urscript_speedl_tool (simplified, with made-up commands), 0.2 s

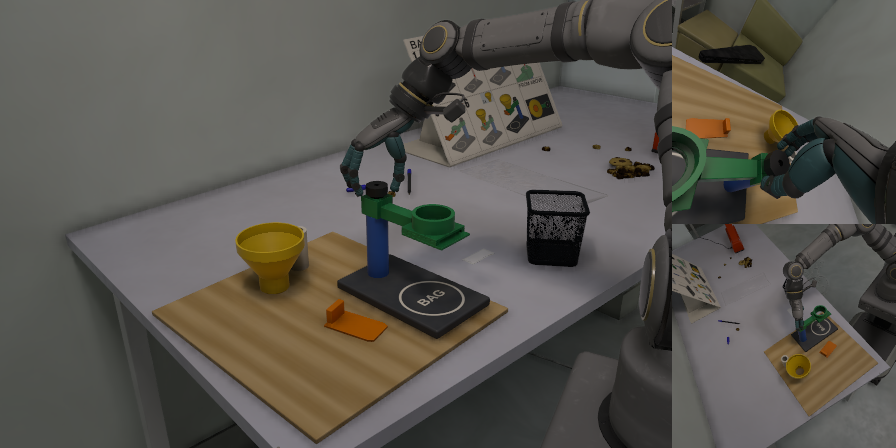R 43 359 889, 0 100 0, -100 0 -9, 40, tips 13 13 104, 18 66 106, 3 66 105. Base. Camera 532, -2 43 90, 100 5 0

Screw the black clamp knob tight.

speedl(in_tool([0.000, 0.000, 0.000, 0.01, 0.02, 0.07]), a=5)
rq_move(134)
set_thumb([0.000, 0.012, 0.000])
set_index([-0.002, -0.013, -0.002])
set_middle([0.000, -0.010, 0.000])
set_base([0.000, 0.000, 0.00])
